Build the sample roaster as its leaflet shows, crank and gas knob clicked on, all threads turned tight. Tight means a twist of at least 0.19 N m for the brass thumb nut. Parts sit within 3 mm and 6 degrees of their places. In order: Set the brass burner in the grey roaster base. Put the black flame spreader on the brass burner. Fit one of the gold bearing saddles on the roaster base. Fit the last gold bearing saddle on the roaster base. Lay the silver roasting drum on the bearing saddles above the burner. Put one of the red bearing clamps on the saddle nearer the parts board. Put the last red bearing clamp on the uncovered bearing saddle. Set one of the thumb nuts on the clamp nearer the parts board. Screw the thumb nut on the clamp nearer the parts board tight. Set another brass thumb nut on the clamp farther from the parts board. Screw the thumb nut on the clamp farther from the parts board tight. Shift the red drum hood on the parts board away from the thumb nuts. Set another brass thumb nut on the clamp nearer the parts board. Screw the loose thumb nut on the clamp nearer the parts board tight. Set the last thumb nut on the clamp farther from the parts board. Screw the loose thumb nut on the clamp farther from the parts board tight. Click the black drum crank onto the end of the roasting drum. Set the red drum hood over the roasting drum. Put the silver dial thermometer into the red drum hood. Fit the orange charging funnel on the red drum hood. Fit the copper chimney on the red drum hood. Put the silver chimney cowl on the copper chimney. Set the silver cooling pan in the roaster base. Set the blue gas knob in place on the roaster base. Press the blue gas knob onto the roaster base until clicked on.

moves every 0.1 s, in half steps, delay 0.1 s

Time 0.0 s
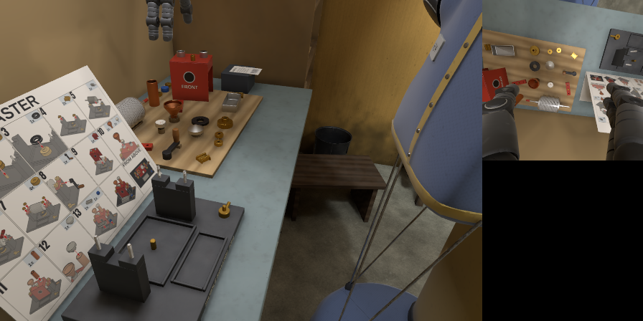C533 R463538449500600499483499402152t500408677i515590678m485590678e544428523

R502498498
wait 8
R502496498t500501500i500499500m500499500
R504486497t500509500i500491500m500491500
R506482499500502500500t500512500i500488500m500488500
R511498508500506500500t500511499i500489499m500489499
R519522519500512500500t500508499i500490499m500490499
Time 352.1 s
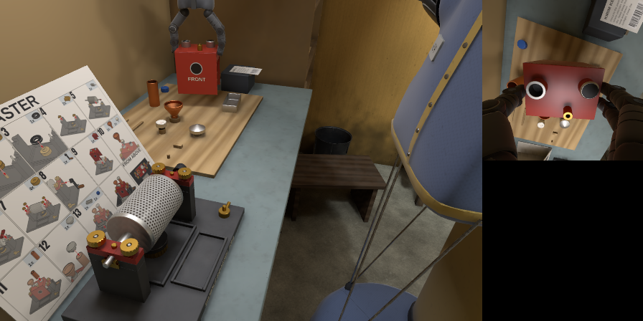C533 R466569524499600500600501497125t500425677i515573678m485572678e565461567

R500450407502480500500e470468464
R499462399500478500500e466472461
R499472397498476500500e464476461
R501478397498476500500e462480459
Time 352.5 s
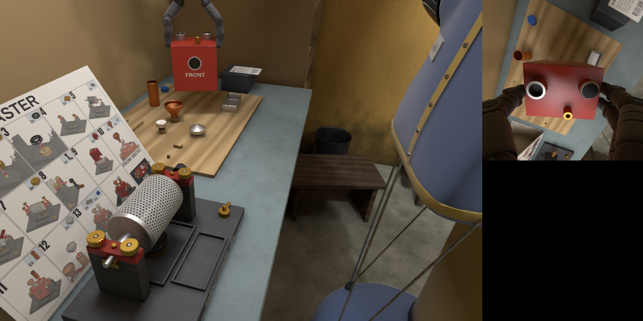C533 R466561504499600500599501513125t500425677i515573678m485572678e560453559

R501480397500476500500e459482456
R501480395500478500500e456482452
R498478393498478500500e458480452
R501480395498476500500e458482450
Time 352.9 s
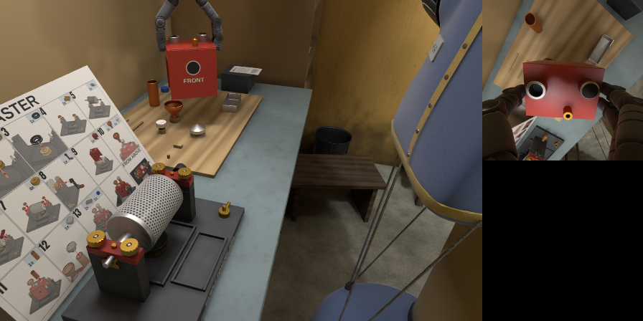C533 R465557479499600501595501532125t500425677i515573678m485572678e549445546

R501480395498476500500e458484448
R501480395500476500500e459484443
R501478395500476500500e459484439
R501480397498478500500e461486439
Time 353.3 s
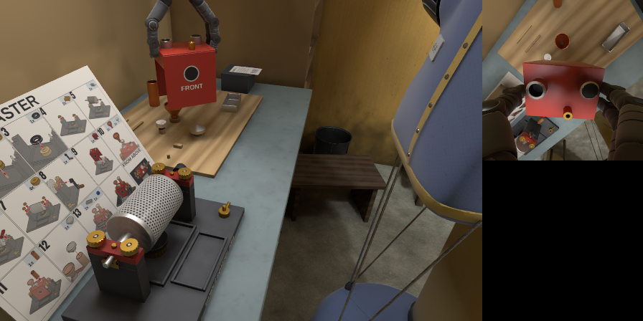C533 R465554459499600501588500547125t500425677i515573678m485572678e542442536

R499478397498478500500e462484437
R499480397498476500500e464484433
R501478395498476500500e463486431
R501480395500478500500e465488428
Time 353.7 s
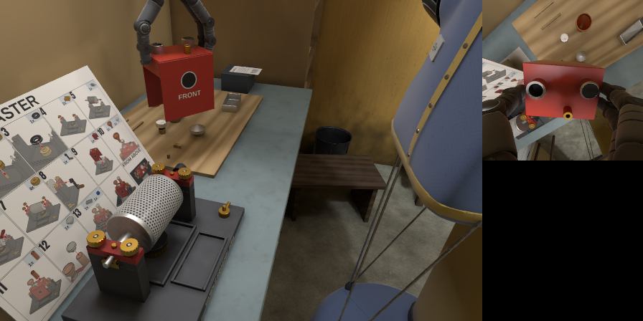C533 R465551437499600500579501562125t500425677i515573678m485572678e534437521

R501480395500478500500e467488426
R501480395498476500500e471488425
R501478395498476500500e475488425
R501480397500478500500e474490421
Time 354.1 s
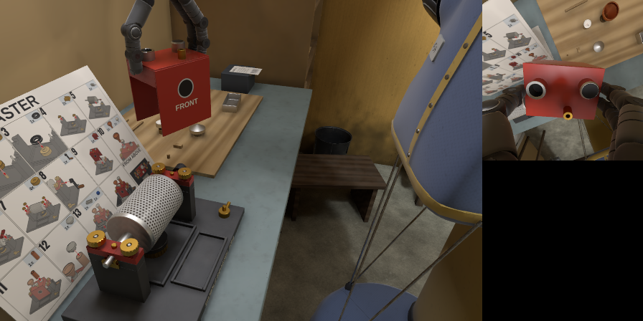C533 R465547411500600500565500576125t500425677i515573678m485572678e526433500

R501480395500478500500e476492419
R499480395498476502500e480492418
R501480395498476502500e483492416
R501478395498478500500e485494413
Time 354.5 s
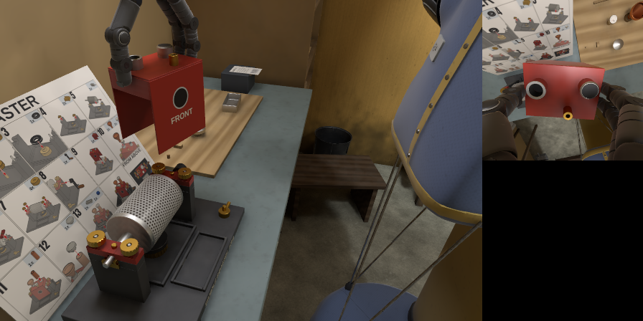C533 R464544392499600500552500585125t500425677i515573678m485572678e522431485

R501480395500478500500e487496411
R501484395500476500500e491498408
R500486401498478502500e493500414
R499490413498482502500e495502426
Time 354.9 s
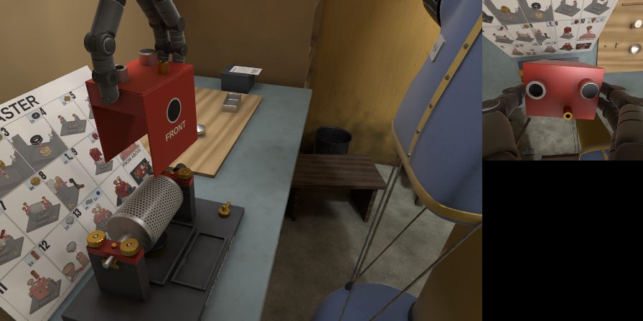C533 R464541369500600500537500593125t500425677i515573678m485572678e520429465

R500496431498484500500e495506438
R502502445500488500500
R503508463500492500500
R501516482
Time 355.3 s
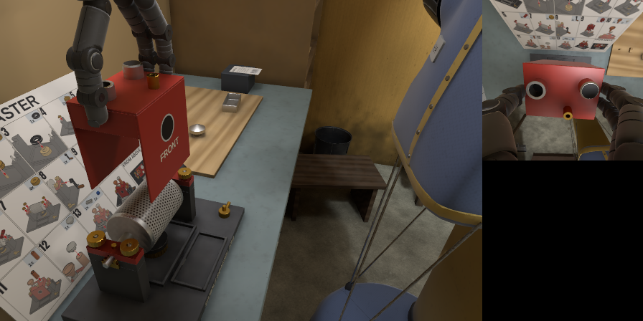C533 R464541355500600500526500596125t500425677i515573678m485572678e520429450

R501514496
hold
R504496501498500502500
R504496499
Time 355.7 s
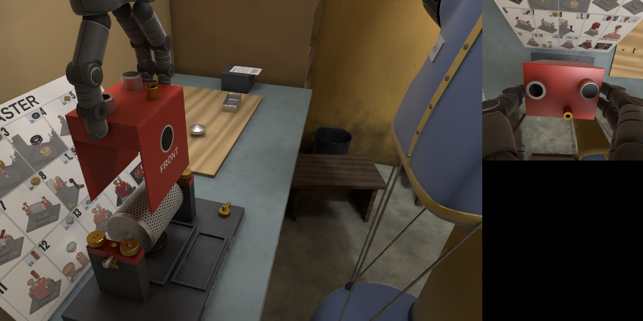C533 R464544354499600500525501597125t500425677i515573678m485572678e518431449

hold
R500502498
R499514496
R501532494
